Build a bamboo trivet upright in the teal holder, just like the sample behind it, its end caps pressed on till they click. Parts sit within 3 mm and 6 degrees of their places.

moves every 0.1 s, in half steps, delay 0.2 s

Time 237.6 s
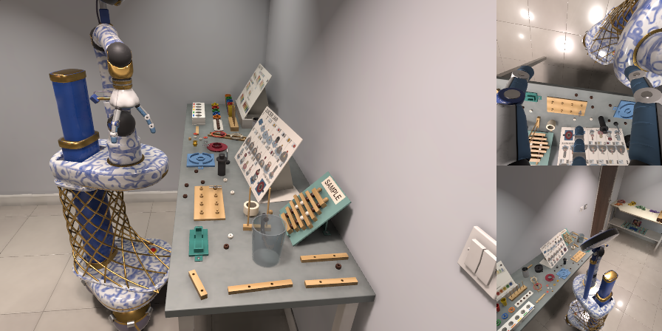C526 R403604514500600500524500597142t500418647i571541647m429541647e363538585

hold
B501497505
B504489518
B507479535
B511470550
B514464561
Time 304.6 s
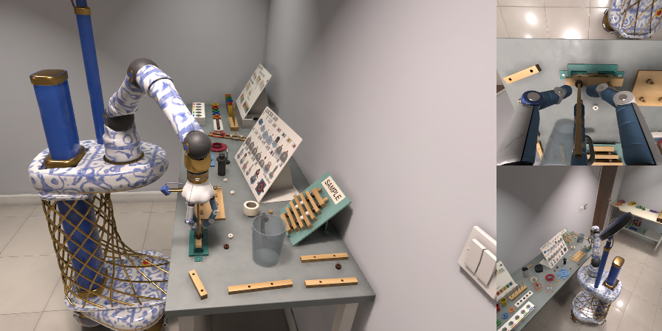C526 R471649449500600500538500593027t500479646i518510646m482511646e422552506

R500402500
R502396502
R508404502502498500500t500496500i503502500m497502500
R530430506502488500500
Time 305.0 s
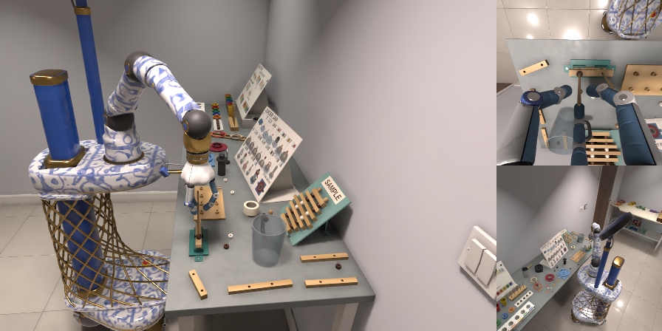C526 R471631449500600499538501593027t500479646i519510646m482511646e420548508

R554462508500476500500
R578514510500458502500
R588562512500444502500
R576602510500446500500
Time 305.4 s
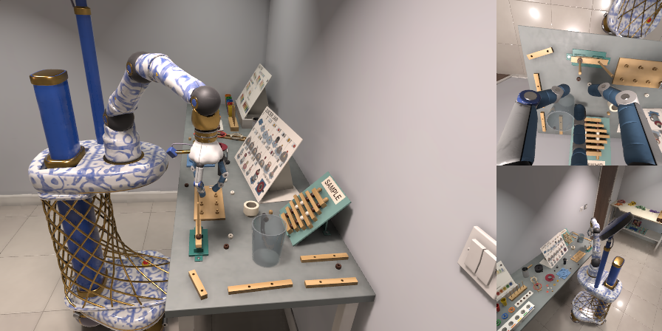C526 R479619450500600499526500597033t500475646i521512646m479512646e421548509

R552622510500458498500
R528630510500472498500
R514624508500482498500
R506598508500490498500
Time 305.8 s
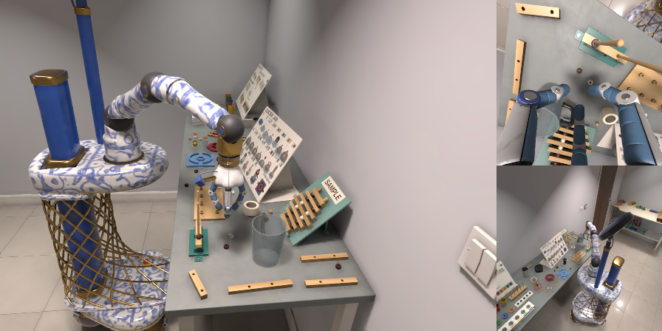C526 R493640452500600500492500600034t500475646i521512646m479513646e431562505

R502566506
R500534504
hold
hold
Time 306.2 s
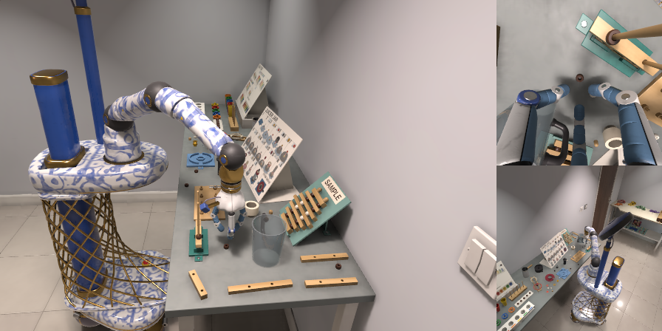C526 R494659454500600500485500599034t500475646i521512646m479513646e434569502

hold
R494518496
R488536494t500504499i495497499m505497499
R488546494t500502500i499500500m501499500
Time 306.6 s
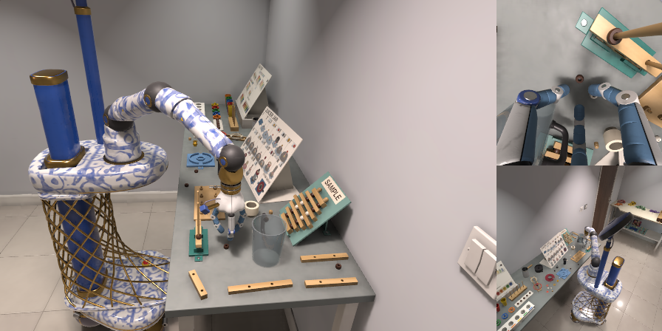C526 R494660453500600500486500599034t500475646i521512646m479513646e434569502

R492544496i498499500m502499500
R496538496t500504499i495497498m505497498
R498530498t500501500i499500500m501500500
R500516500t500504499i496498499m504497499
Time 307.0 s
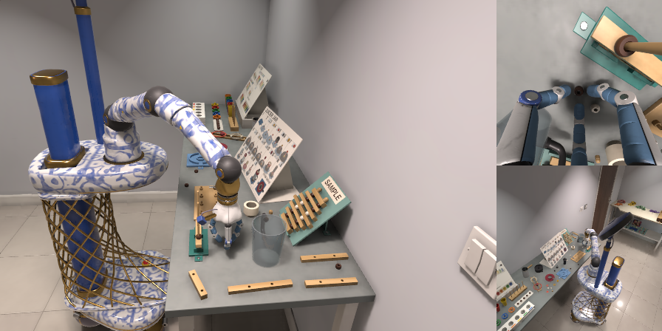C526 R492669452500600500486500599029t500477646i519511646m481511646e434572500

Rt500499501i503502502m497501502
hold
Rt500500501i500500501m500500501
Rt500504501i497498501m503498501
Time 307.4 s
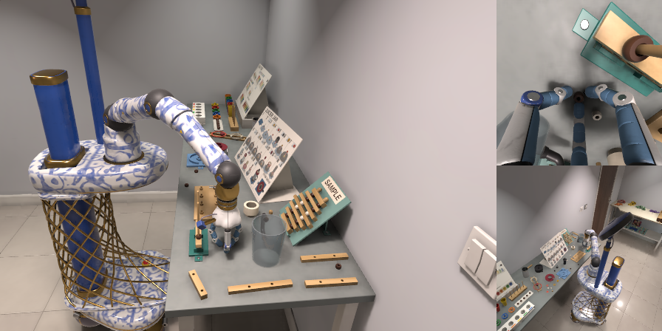C526 R492672452500600500486500599025t500479646i518510646m483510646e435574500

hold
Rt500505500i496498500m504498500
Rt500506500i495497500m505497500
Rt500506500i495497500m505498500
Rt500501500i498499500m502499500
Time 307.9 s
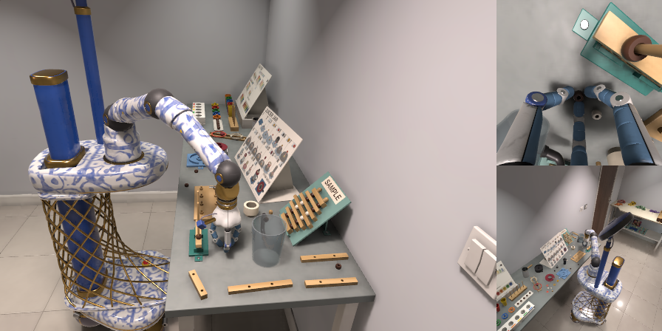C526 R492671452500600500486500599018t500483647i515509647m485508647e435574500

Rt500503498i496497497m505498497
Rt500506496i492495495m509495495
Rt500509495i489493493m511494493
Ri489494494
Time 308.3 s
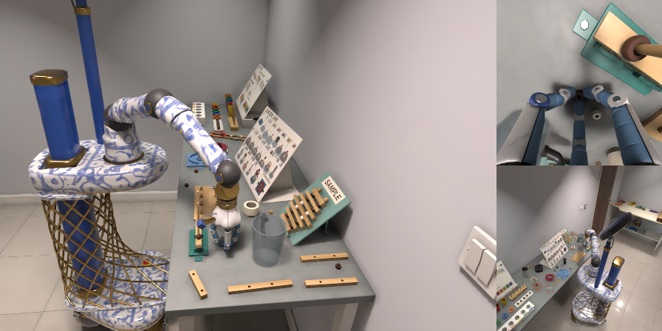C526 R492671452500600500486500599014t500485647i513508647m487507647e435574500

hold
Rm509494495
hold
hold
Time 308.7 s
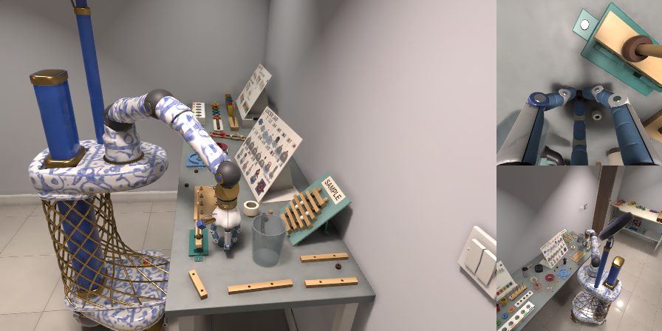C526 R492672452500600500486500599012t500486646i512507646m488507646e435574500

R498480500
R500456500
R502426492500502500500
R504404486500508500500
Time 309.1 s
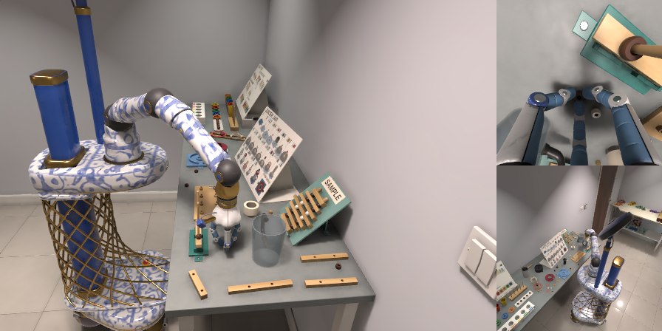C526 R492669452500600500486500599012t500486646i512507646m488507646e434573500

R500382490500522500500
R490372502500536502500
R470372526500544502500
R450386548500546500500
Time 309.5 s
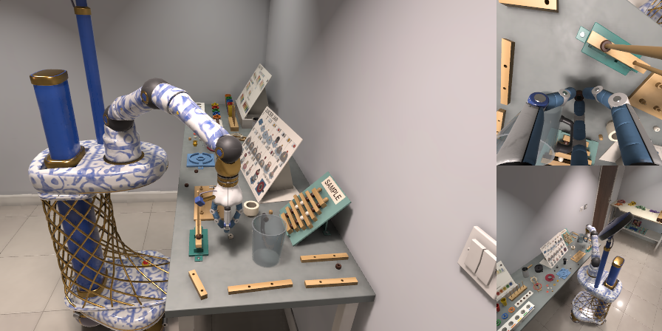C526 R492648450501600500496500600012t500486646i512507646m488507646e432566502

R428408558500544500500i490493495m509493495
R414430556502540500500
R420460540502528502500
R438486524502514502500
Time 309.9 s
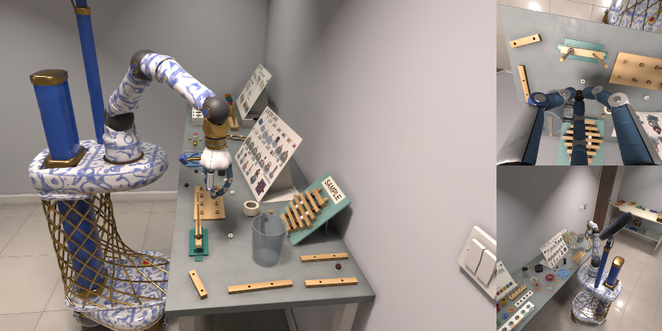C526 R478624461501600499531501595012t500486646i512507646m488507646e419542516

R468500510
hold
hold
hold
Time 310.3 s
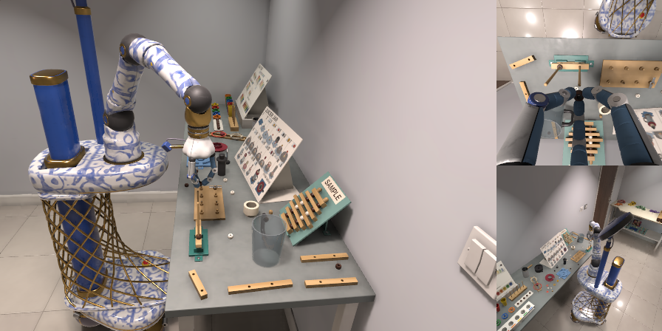C526 R470622465501600500537500593012t500486646i512507646m488507646e414537520

hold
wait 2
R494516500
R490530500
R492528498
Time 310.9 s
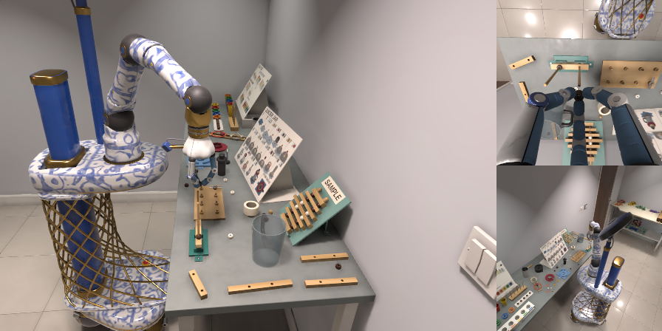C526 R470622464500600500537500593012t500486646i512507646m488507646e414537520

R500518500
R502510500
R500506500
hold
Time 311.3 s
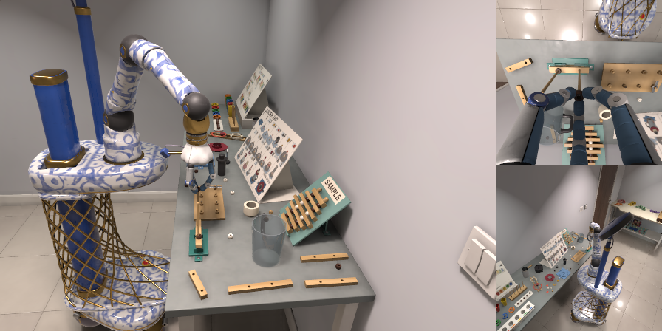C526 R469628464500600500537500593012t500486646i512507646m488507646e414538519

hold
hold
R500516500
R500534500
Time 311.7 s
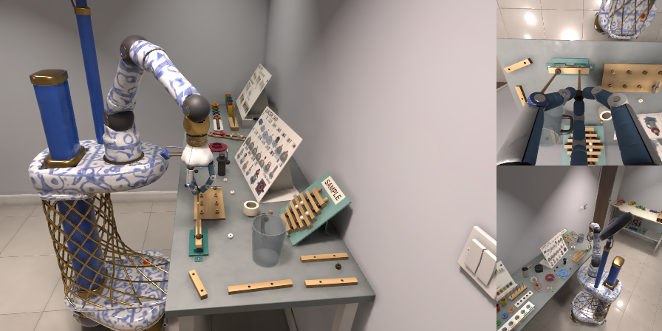C526 R469628464500600500537500593012t500486646i512507646m488507646e414538519

R502548500
R500554500i491493494m508493495
R500556500
R500556500e518516492
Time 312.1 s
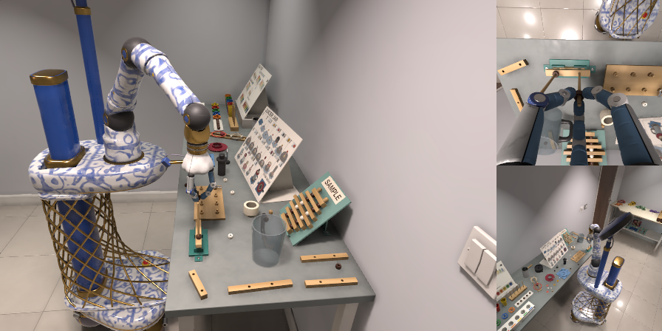C526 R469638464500600500537500593012t500486646i512507646m488507646e416540517

R500550500
R500540500t500507497i494495496m507495496
R500522500t500502499i498498499m502498499
Rt500499500i501500500m499500500
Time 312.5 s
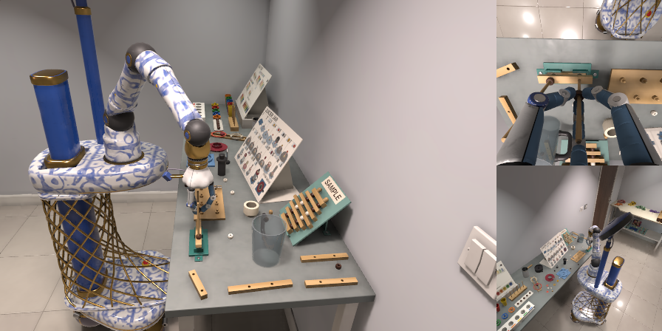C526 R469647464500600500537500593012t500485646i512507646m487506646e419543515

Rt500499500i501501500m499501500
R500500500t500498500i501501500m498501500
Rt500498500i502501500m498501500
Rt500495500i505502500m495503500
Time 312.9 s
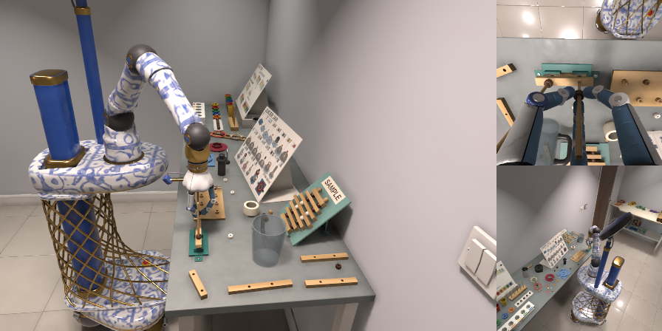C526 R469649464500600500537500593016t500483647i514508646m486507646e420543514

Rm496503500
Ri504502500
hold
Rm499501500
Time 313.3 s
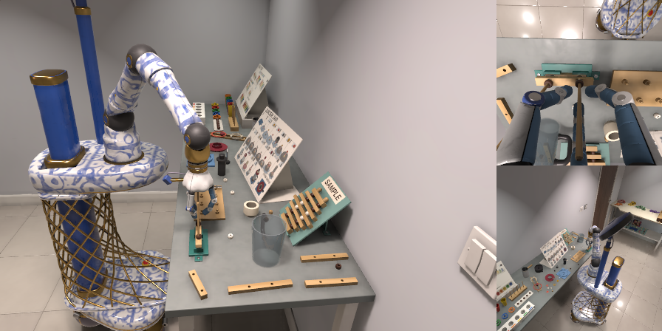C526 R469649464500600500537500593026t500479647i518510646m482510646e420543514

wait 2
R500482500
R500460500
R500432502
R498412502
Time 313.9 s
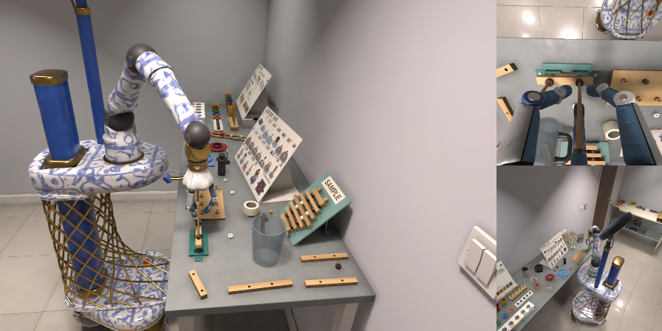C526 R469647464500600500537500593027t500479647i519511646m481511646e419543515

R500400500
R502402502
R514418516500498500500
R528442532500494500500t500497500i502502500m498502500
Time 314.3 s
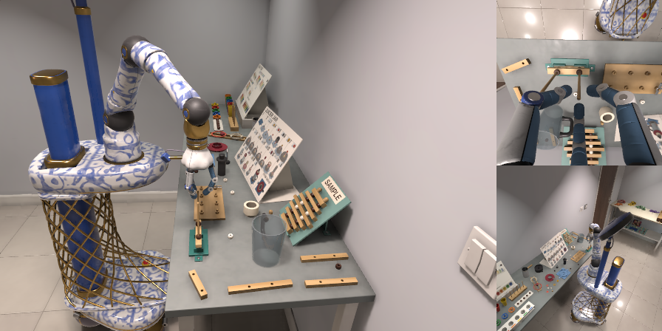C526 R469628464500600500537500593027t500479647i519511646m481511646e415538519

R546478554500490500500t500491500i507504500m493504500
R560514568502486502500t500491500i508505500m493505500
R562544570502486502500
R554562562500488500500m497502500
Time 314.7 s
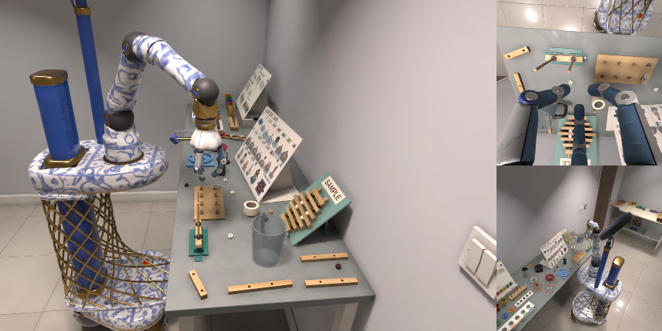C526 R476619473500600499532500595036t500473647i522513646m478513646e414535524

R536556546
R522540528
R510520512
hold
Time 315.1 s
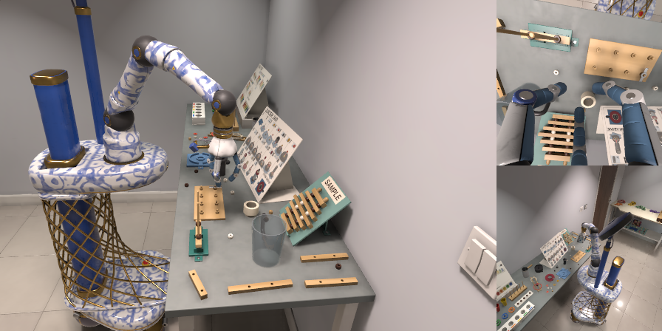C526 R486630484500600500525500597046t500469647i527516646m474516646e421538525

R500500500
R500500500500498500500
R500500500
hold
hold
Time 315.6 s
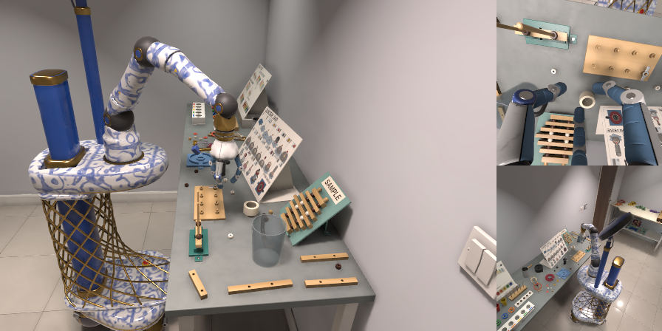C526 R487632485500600500525500597046t500469647i527516646m473516646e422539525

B500497500
B501490500
B502482500
B503475501
B504469501
